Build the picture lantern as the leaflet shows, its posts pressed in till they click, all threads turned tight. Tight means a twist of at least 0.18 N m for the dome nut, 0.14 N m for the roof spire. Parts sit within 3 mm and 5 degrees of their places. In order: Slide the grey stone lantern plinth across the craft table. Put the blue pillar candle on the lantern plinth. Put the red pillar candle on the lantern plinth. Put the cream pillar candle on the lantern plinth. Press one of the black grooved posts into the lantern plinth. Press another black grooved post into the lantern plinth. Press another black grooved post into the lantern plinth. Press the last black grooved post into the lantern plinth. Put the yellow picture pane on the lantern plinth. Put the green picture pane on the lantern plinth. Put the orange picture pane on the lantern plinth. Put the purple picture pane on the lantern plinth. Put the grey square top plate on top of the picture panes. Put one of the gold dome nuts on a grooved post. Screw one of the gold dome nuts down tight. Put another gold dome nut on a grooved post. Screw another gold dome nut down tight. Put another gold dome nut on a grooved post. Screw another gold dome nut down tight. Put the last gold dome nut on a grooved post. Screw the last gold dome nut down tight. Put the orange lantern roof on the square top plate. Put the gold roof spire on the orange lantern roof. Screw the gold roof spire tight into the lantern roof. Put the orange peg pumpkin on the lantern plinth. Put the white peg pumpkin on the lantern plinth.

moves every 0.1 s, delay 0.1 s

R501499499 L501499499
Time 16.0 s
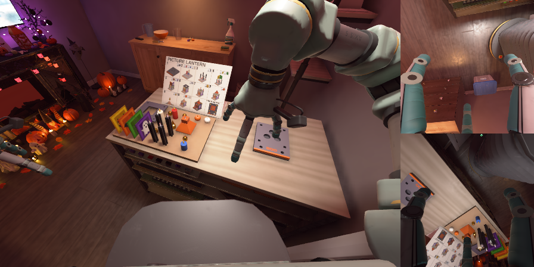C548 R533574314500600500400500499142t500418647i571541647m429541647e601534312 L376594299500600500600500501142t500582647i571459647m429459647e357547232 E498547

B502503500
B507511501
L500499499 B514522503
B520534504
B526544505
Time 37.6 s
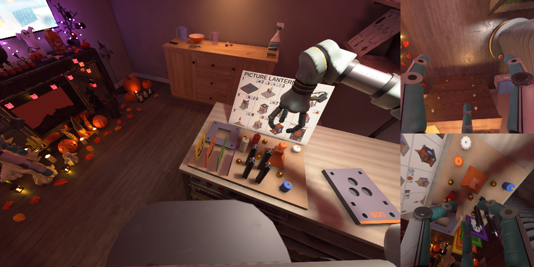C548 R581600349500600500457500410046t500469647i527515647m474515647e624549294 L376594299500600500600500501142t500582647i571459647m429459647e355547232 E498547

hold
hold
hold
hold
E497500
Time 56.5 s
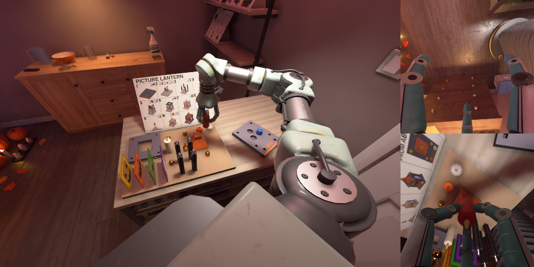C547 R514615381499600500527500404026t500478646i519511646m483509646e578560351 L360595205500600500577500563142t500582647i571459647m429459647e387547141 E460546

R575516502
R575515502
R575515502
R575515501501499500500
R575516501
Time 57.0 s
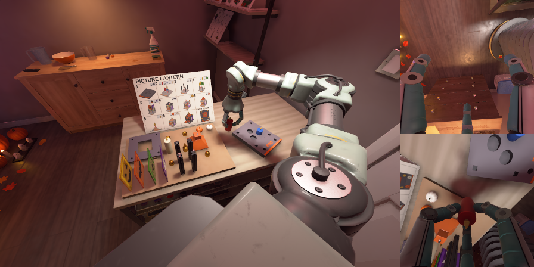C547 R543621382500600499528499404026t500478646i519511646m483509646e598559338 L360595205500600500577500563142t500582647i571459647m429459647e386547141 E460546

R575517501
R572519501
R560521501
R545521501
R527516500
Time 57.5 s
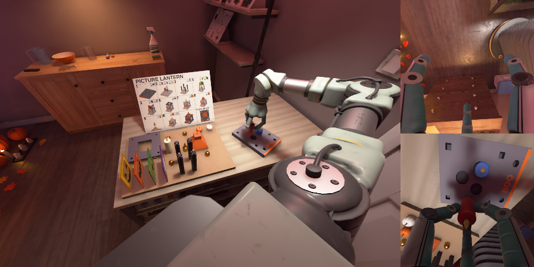C547 R570629382500600500529500404026t500478646i519511646m483509646e611554326 L359595205500600500577500563142t500582647i571459647m429459647e386547141 E460546

hold
hold
Rt501511495i489491494m507495497
hold
hold
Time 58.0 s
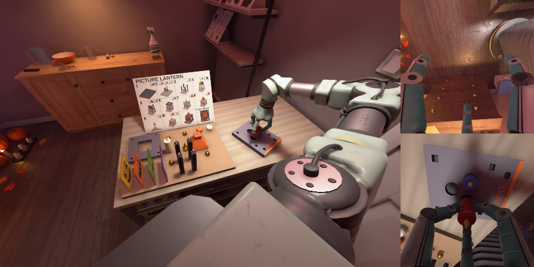C547 R577633382500600500529500404026t500478646i519511646m483509646e612554324 L359595205500600500577500563142t500582647i571459647m429459647e386547141 E460546

hold
hold
R499499499
hold
hold
hold
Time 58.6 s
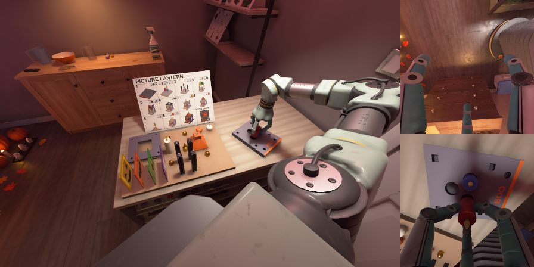C547 R577633382500600500529500404027t500478646i519511646m483509646e612554324 L359595205500600500577500563142t500582647i571459647m429459647e386547141 E460546

hold
R500505499500500501500
R500511499
R501512499
hold
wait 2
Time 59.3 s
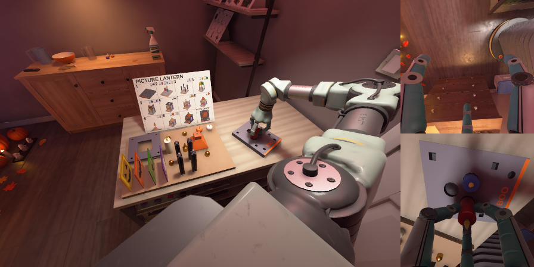C547 R577636382499600500529500404027t500478646i519511646m483509646e612554325 L359595205500600500577500563142t500582647i571459647m429459647e386547141 E460546

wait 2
R500499499
R500500499
R500502499
R500504499
R500506499
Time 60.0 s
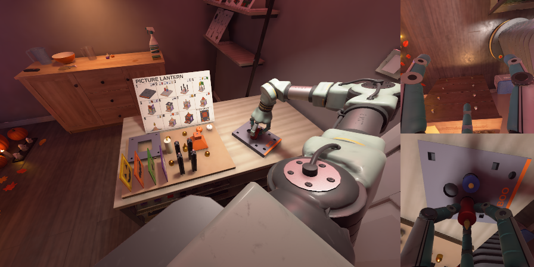C547 R577637382499600500529500404027t500478646i519511646m483509646e612554325 L359595205500600500577500563142t500582647i571459647m429459647e386547141 E460546

R500506499
R501507499
R501507499t501511495i489490494m506495497
R501507499
R500505499
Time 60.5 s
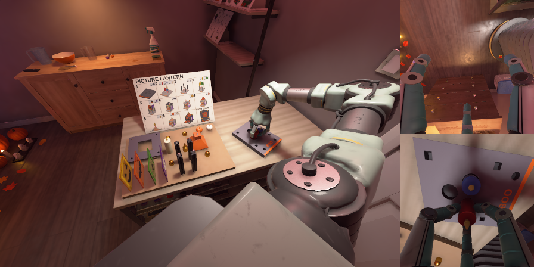C547 R577640382499600500529500404027t500478646i519511646m483509646e611555326 L359595205500600500577500563142t500582647i571459647m429459647e386547141 E460546

hold
Rt501512496i489489494m507494497
R500499499t501513495i487488493m509493496
Rt501514494i486488492m510492495
Rt501513494
Rt501513494m510493495
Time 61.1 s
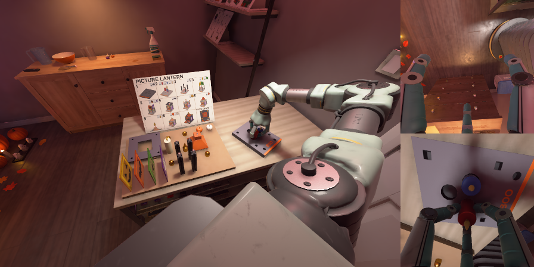C547 R577641382499600500529500404026t500478646i519511646m483509646e611555326 L359595205500600500577500563142t500582647i571459647m429459647e386547141 E460546

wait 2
Rt501509497i490491495m507495497
Rt500503499i497497499m502498499
Rt500499500i501500500m499500500
R500497499t500498500i502501500m498501500
R500486499t500497500i503502500m497502500
R498471499t500496500i504502500m495503500
R489455497t500493500i506503500m493505500
R477445495t500495500m494504500
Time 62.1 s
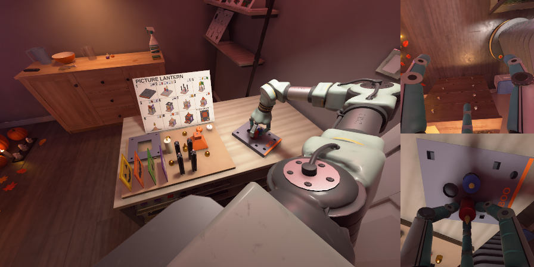C547 R576636382499600500529500404036t500473647i523513647m479512646e611554325 L359595205500600500577500563142t500582647i571459647m429459647e386547141 E460546

R460448491
R446457488
R435471486
R430480485500501500500
R427487484
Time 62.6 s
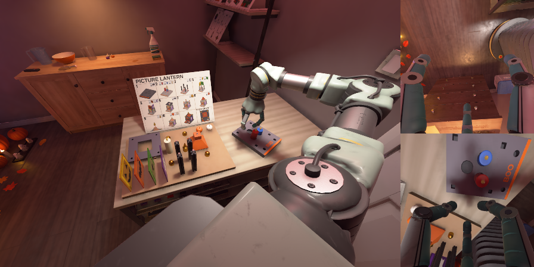C547 R559620379499600500529501404045t500469647i527515647m474515646e610554328 L359595205500600500577500563142t500582647i571459647m429459647e386547141 E460546

R427489484
R426490483
R426491484e450514536
R426491483e446511535
R426491484499501500500
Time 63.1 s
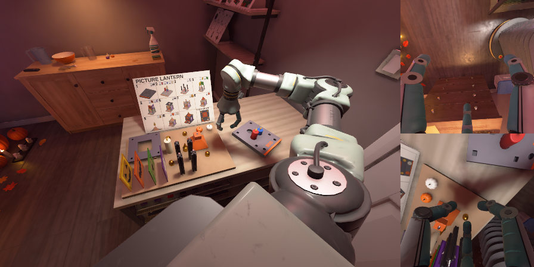C547 R530616374499600500528501404045t500469647i527515647m474515646e596560340 L360595205500600500577500563142t500582647i571459647m429459647e386547141 E460546

R426491484
R426491484
R426491484
R427491484
R427491484
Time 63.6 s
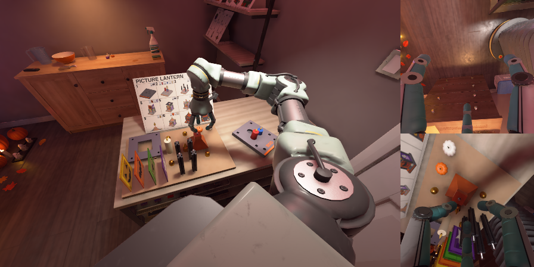C547 R502613368500600500527500404045t500469647i527515647m474515646e573563352 L360595205500600500578500563142t500582647i571459647m429459647e386547141 E460546

R427493483
R427497484501500500500
R430504484
R444514487
R462522491
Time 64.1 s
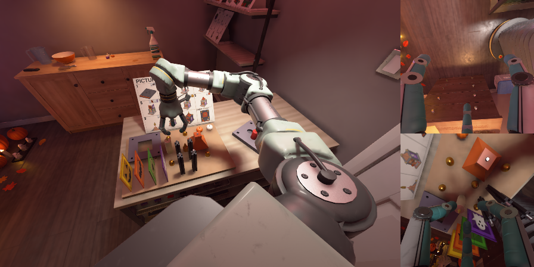C547 R473612363500600500527500404045t500469647i527515647m474515646e545564358 L360595205500600500577500563142t500582647i571459647m429459647e387547141 E460546

R481520495500501501500
hold
hold
hold
hold
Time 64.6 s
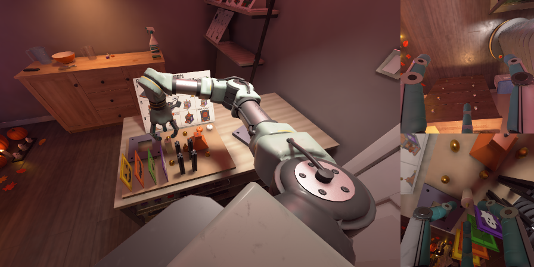C547 R466618361500600500526500404045t500469647i527515647m474515646e536568357 L360595205500600500578500563142t500582647i571459647m429459647e387547141 E460546

hold
hold
hold
R503499500
hold
hold
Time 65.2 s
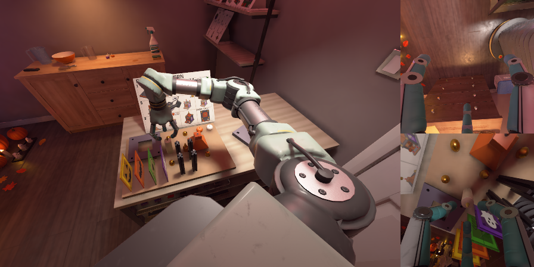C547 R466618361499600500527500404045t500469647i527515647m474515646e536568357 L360595205500600500577500563142t500582647i571459647m429459647e387547141 E460546

hold
hold
R501511500
R501523500
R502533500
R502536500t500504500i496498500m503498500
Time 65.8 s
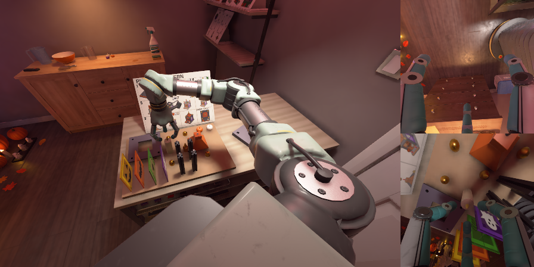C547 R466620361500600500526500404045t500469647i527515647m474515646e536569357 L360595205500600500577500563142t500582647i571459647m429459647e387547141 E460546

R502530500t500505500m504498500
R501523500i496498500
R501514500t500505500i496498500m504498500
Rt500505500i496498500m504498500
Rt500505500i496498500m504498500
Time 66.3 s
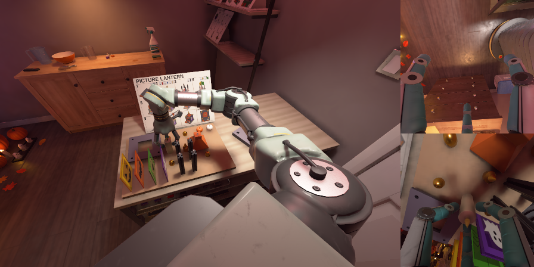C547 R466632361500600500526500404036t500474646i523513647m477513646e537576356 L360595205500600500578500563142t500582647i571459647m429459647e387547141 E460546

Rt500505500i496497500m504498500
Rt500499500i498499500m504498500
R501500499t500503498i496497498m503498498
Rt500508496i490494495m509494495
Rt500514494i484491491m514492492
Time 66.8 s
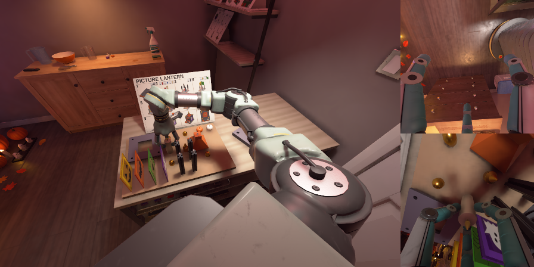C547 R466633361499600500527500404029t500477647i520511647m481511647e537577356 L360595205500600500577500563142t500582647i571459647m429459647e387547141 E460546

Ri484491491m515491492
Ri484491492
hold
hold
R502484500500501500500i485491493
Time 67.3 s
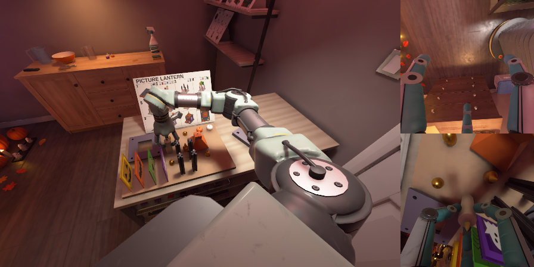C547 R466633361499600500527500404026t500479646i518511646m481510646e537577356 L360595205500600500577500563142t500582647i571459647m429459647e387547141 E460546

R502469500500502500500
R504448501500504500500
R508435502500505500500
R519430505500507500500
R532434509500507500500e522462505
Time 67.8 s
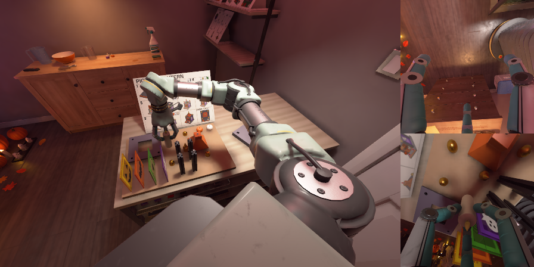C547 R467618362500600500523500403026t500479646i518511646m481510646e537570357 L360595205501600500577500563142t500582647i571459647m429459647e387547141 E460546

R549450515500508500500e540474502
R562467519500508500500
R571485522499508500500
R574497523499508500500
R575504523499508499500
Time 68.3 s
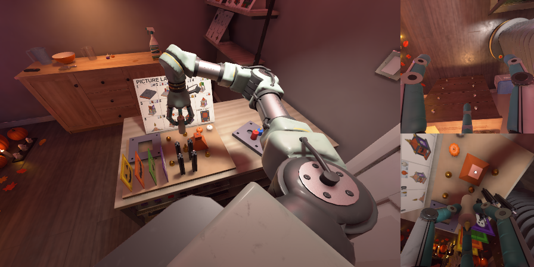C547 R487603368499600500512500401026t500479646i518511646m481510646e553560358 L360596205500600500578500563142t500582647i571459647m429459647e387547141 E460546

R575506523500508499500
R576507523500508499500
R576507523500508500500
R576508523500508500500
R576508523500508500500
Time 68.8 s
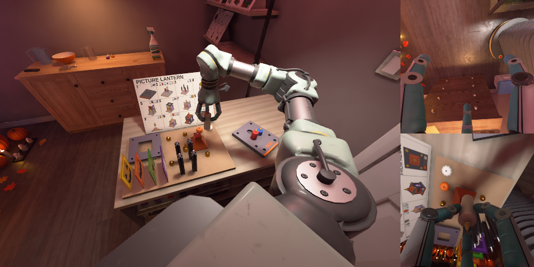C547 R515606376500600500502500400026t500479646i518511646m481510646e578560351 L360596205500600500577500563142t500582647i571459647m429459647e387547141 E460546

R576508523501507500500
R576507523501507499500
R575507523501508499500
R575507523500508499500
R575510523500508500500
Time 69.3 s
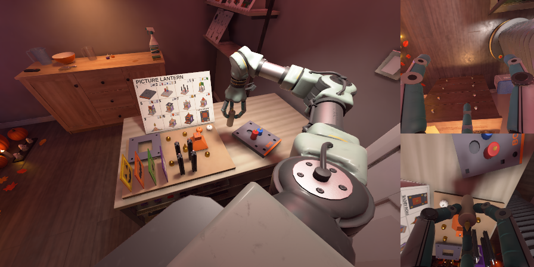C547 R544610385500600500491500400026t500479646i518511646m481510646e596558340 L360596205500600500577500563142t500582647i571459647m429459647e386547141 E460546

R574515522500508500500
R569525520500508500500
R561535518501508500500
R544541513501506500500
R527540508501505500500
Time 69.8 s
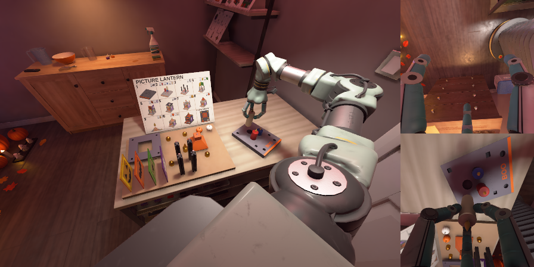C547 R571619393500600499481499402026t500479646i518511646m481510646e605556332 L360596205500600500577500563142t500582647i571459647m429459647e386547141 E460546

R512529503
hold
hold
hold
hold
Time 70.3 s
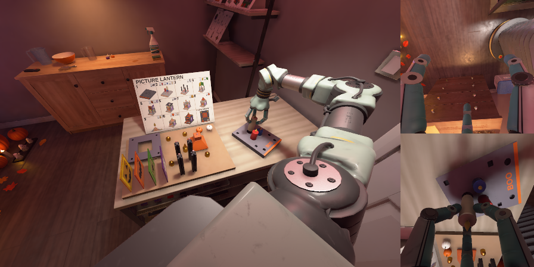C547 R576628395500600500478500403026t500479646i518511646m481510646e605557332 L360596205500600500577500563142t500582647i571459647m429459647e386547141 E460546

hold
hold
hold
R500498498
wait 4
R500506500
R500511500501500500500
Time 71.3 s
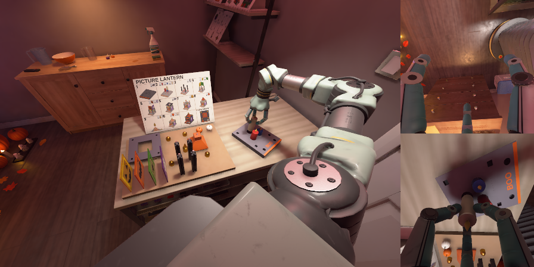C547 R576628394500600500478500403026t500479646i518511646m481510646e606557332 L360596205500600500577500563142t500582647i571459647m429459647e386547141 E460546

R500512500
hold
hold
hold
hold
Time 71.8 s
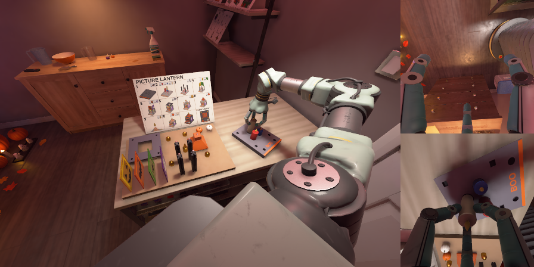C547 R575632395500600501478501403026t500479646i518511646m481510646e605558332 L360596205500600500578500563142t500582647i571459647m429459647e386547141 E460546

hold
R501499498
R501500498
R501502498
R501504499
R500505499
R500506499
R500506499
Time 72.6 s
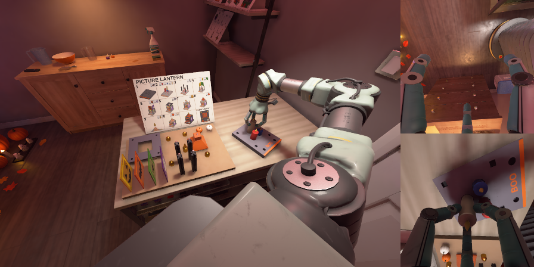C547 R576633395500600501478501403026t500479646i518511646m481510646e605558332 L360596205500600500577500563142t500582647i571459647m429459647e386547141 E460546

R500507499
R500507499
hold
R501503499i486490492m515492493
hold
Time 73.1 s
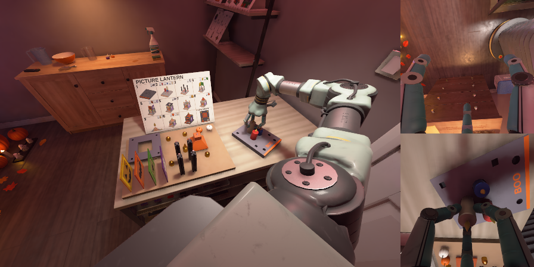C547 R575636395500600501478501403026t500479646i518511646m481510646e605559332 L360596205500600500577500563142t500582647i571459647m429459647e386547141 E460546

R501501499
R501499499
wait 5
Rt500508497i491494496m510495496
Rt500502499i498499499m502499499
Rt500499500i501500500m499500500
R501497499t500498500i502501500m498501500
R500486499t500497500i503501500m497502500
R498473498500499500500t500500499i500500499m501500500
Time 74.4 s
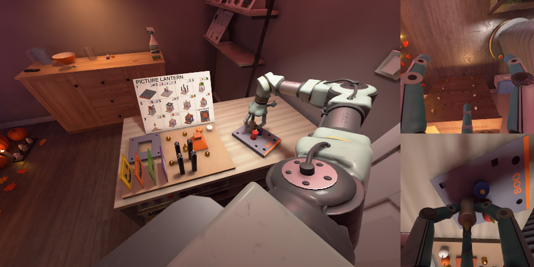C547 R576636395500600501478501403031t500477646i520511646m479511646e605559332 L360596205500600500577500563142t500582647i571459647m429459647e386547141 E460546

R490459491500495500500t500499500i501500500m499500500
R479453482500490500500t500499500i500501500
R465459471500485500500m499501500
R455469464500482500500i501501500
R448480458500480499500t500499501i501501501
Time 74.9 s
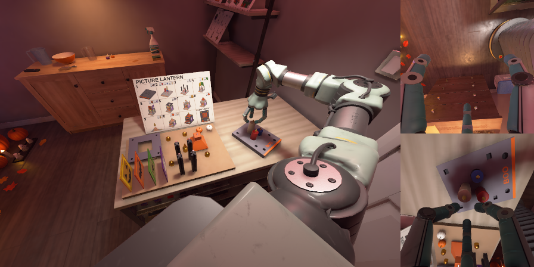C547 R569622390500600501488501401033t500475646i521512646m478512646e607556330 L360596205500600500577500563142t500582647i571459647m429459647e386547141 E460546

R445484457500480499500
R444486456499480500500m499501501
R444486455499480500500
R445486455499479501500
R445486455499479500500
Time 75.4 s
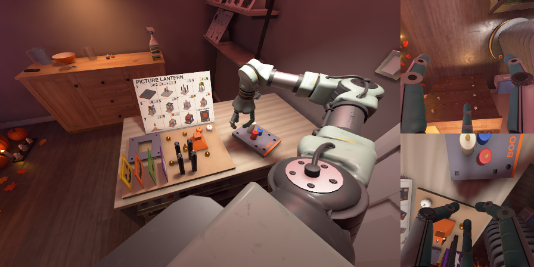C547 R547616374500600501515501401036t500474647i522513647m477513647e605556332 L360596205500600500577500563142t500582647i571459647m429459647e386547141 E460546

R445486455499479500500
R444486455499480500500
R444486455500480501500e461506528
R445486455500480501500e454505529
R445486456500479500500
